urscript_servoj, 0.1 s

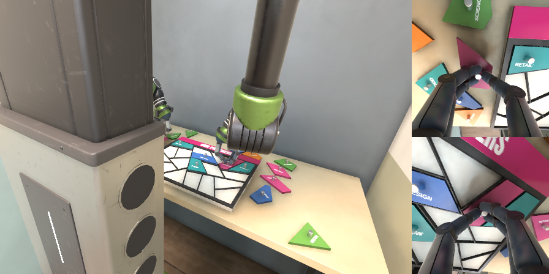R joints -18 3 87 32 -98 78, 435 -59 843, 6 -10 -99, 54 -84 12, 0, tips 0 -7 145, 12 7 146, -12 12 146. L joints 22 4 86 38 -106 71, 457 300 857, -1 0 -100, -6 -100 0, 0, tips 0 10 146, 12 -7 147, -12 -9 147. Torso joints 744. Base. Camera -284 -296 1267, 83 40 -40, 46 -88 8
servoj([-0.3218, 0.0474, 1.5184, 0.5623, -1.7033, 1.3618]) # right
rq_move(255) # right
set_thumb([0.000, -0.007, 0.145]) # right
set_index([0.012, 0.007, 0.146]) # right
set_middle([-0.012, 0.012, 0.146]) # right
servoj([0.3760, 0.0773, 1.5051, 0.6545, -1.8576, 1.2394]) # left
rq_move(254) # left
set_thumb([0.000, 0.010, 0.146]) # left
set_index([0.012, -0.007, 0.147]) # left
set_middle([-0.012, -0.009, 0.147]) # left
set_torso([0.744])
set_base([0.000, 0.000, 0.0000])

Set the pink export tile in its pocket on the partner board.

servoj([-0.3224, 0.0461, 1.5244, 0.5625, -1.7069, 1.3646]) # right
rq_move(216) # right
set_thumb([0.000, -0.019, 0.146]) # right
set_index([0.012, 0.018, 0.147]) # right
set_middle([-0.012, 0.019, 0.146]) # right
servoj([0.3679, 0.0140, 1.6323, 0.6827, -1.8425, 1.3535]) # left
rq_move(255) # left
set_thumb([0.000, 0.007, 0.145]) # left
set_index([0.012, -0.004, 0.146]) # left
set_middle([-0.012, -0.006, 0.146]) # left
